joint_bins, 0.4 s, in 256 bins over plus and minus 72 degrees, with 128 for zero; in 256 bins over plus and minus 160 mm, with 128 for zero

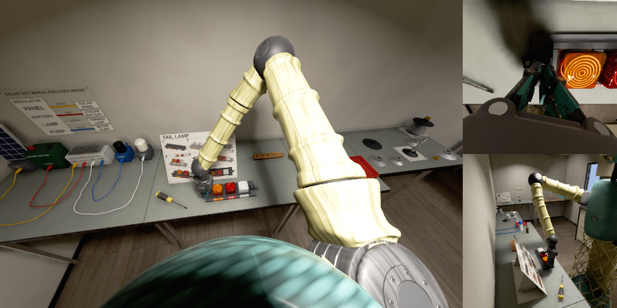R joints 113 15 31 118 -93 -34 -56, 577 -68 43, 1 0 -100, -51 -86 0, 10. Torso joints 808. Base. Head -22 46. Camera 125 -31 807, 64 -26 -72, -37 -93 0

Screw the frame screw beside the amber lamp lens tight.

126 129 131 125 131 125 204 15 128 128 128 128 128 128
